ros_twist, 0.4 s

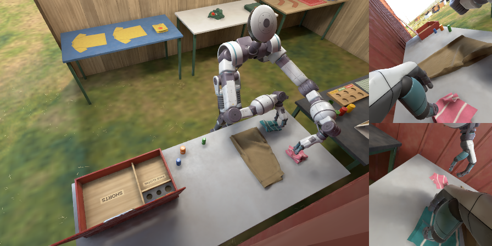R 562 98 46, 0 0 -100, 99 -14 0, 48, tips 21 24 153, 29 92 154, 6 92 154. L 865 7 121, 0 0 -100, 0 100 0, 45, tips 21 -25 153, 30 -91 154, 6 -90 154. Base. Camera 1200 -1077 1369, -57 25 -78, 39 92 0

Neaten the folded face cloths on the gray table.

right_twist: {linear: {x: -0.001, y: 0.004, z: -0.042}, angular: {x: 0.00, y: 0.01, z: -0.17}}
right_gripper: {position: 0.048}
right_thumb: {thumb_x: 0.000, thumb_y: 0.000, thumb_z: 0.000}
right_index: {index_x: 0.000, index_y: 0.000, index_z: 0.000}
right_middle: {middle_x: 0.000, middle_y: 0.000, middle_z: 0.000}
left_twist: {linear: {x: 0.000, y: 0.000, z: 0.000}, angular: {x: 0.00, y: 0.00, z: 0.00}}
left_gripper: {position: 0.046}
left_thumb: {thumb_x: 0.000, thumb_y: 0.000, thumb_z: 0.000}
left_index: {index_x: 0.000, index_y: 0.000, index_z: 0.000}
left_middle: {middle_x: 0.000, middle_y: 0.000, middle_z: 0.000}
cmd_vel: {linear: {x: 0.000, y: 0.000}, angular: {z: 0.000}}
